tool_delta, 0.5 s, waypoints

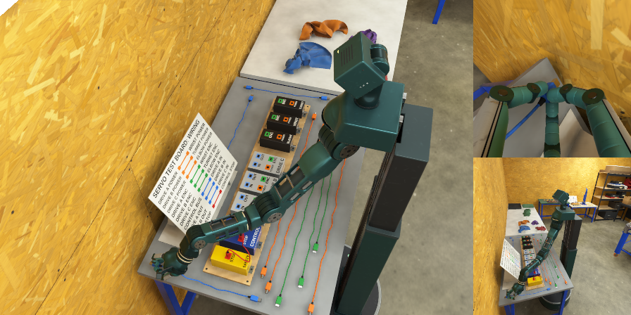R -365 1488 699, -74 63 23, -4 -39 92, 6, tips 0 -16 151, 1 1 143, -15 9 151. Base. Camera 1556, -4 78 62, 100 5 0

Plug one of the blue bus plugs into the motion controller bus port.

R500500500500500500494t500515492i498499500m519487487 B442498536
